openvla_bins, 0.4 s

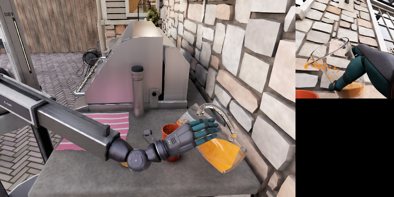R 184 106 603, 91 -3 42, 30 -66 -69, 93, tips 23 -16 121, 20 99 120, 2 97 123, -13 96 120, -28 91 103. Camera 564, -1 -89 -46

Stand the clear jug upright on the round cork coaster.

92 131 109 153 108 154 232 128 128 128 128 128 128 128 128 128 128 128 128 128 128 128
